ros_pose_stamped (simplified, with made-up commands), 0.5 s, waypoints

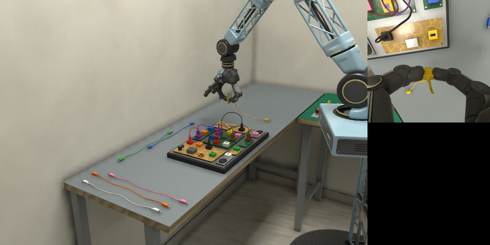R 576 -346 155, -2 -7 -100, 81 -58 3, 10, tips 0 -19 157, 30 126 155, 0 15 159, -30 126 156. Base. Camera 443 1474 739, 18 -92 -36, -98 -19 -3
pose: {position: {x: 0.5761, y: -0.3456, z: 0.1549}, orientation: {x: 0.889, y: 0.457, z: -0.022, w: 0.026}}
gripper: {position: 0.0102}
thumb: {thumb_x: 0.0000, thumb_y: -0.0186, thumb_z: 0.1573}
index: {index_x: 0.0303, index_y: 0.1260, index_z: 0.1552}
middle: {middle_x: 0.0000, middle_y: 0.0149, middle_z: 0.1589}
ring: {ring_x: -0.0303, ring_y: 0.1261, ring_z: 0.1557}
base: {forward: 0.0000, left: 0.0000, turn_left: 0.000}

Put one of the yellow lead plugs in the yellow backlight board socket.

pose: {position: {x: 0.6087, y: -0.3212, z: 0.0979}, orientation: {x: 0.838, y: 0.543, z: -0.024, w: 0.044}}
gripper: {position: 0.0000}
thumb: {thumb_x: 0.0000, thumb_y: 0.0031, thumb_z: 0.1429}
index: {index_x: 0.0303, index_y: 0.1260, index_z: 0.1551}
middle: {middle_x: 0.0000, middle_y: -0.0183, middle_z: 0.1354}
ring: {ring_x: -0.0303, ring_y: 0.1263, ring_z: 0.1556}
base: {forward: -0.0001, left: 0.0000, turn_left: -0.001}
